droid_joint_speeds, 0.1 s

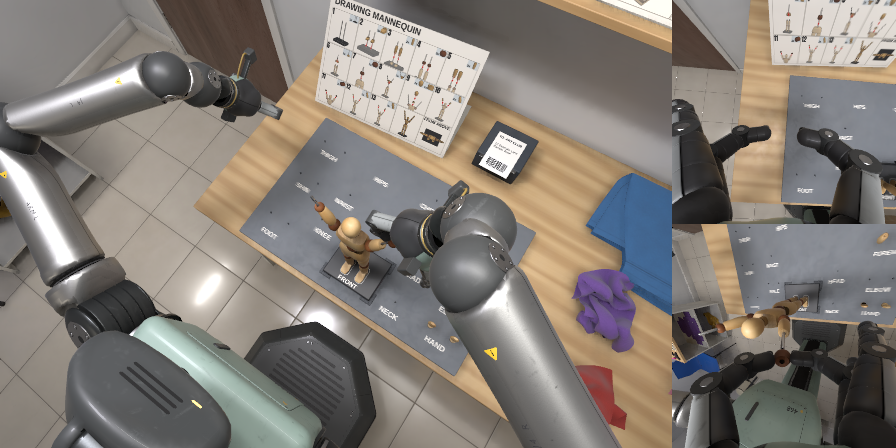R joints 146 41 -107 110 -66 54 -96, 431 -90 408, -1 39 -92, 2 -92 -39, 14, tips 0 -18 129, 23 86 141, 0 13 130, -23 83 143. L joints 137 59 -123 111 -69 2 -130, 597 342 263, 50 0 -87, 0 -100 0, 26, tips 0 23 129, 23 -100 132, 0 -21 131, -23 -103 129. Torso joints 648. Base. Camera 256 -161 1049, 22 25 -94, 55 -83 -9

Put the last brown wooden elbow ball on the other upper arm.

[-0.06, 0.01, 0.02, 0.06, 0.05, -0.08, 0.07, 1.00, 0.000, 0.000, 0.000, 0.000, 0.000, 0.000, 0.000, 0.000, 0.000, 0.000, 0.000, 0.000, 0.00, 0.00, 0.00, 0.00, 0.00, 0.00, 0.00, 0.79, 0.000, 0.000, 0.000, 0.000, 0.000, 0.000, 0.000, 0.000, 0.000, 0.000, 0.000, 0.000, 0.000, 0.000, 0.000, 0.00]
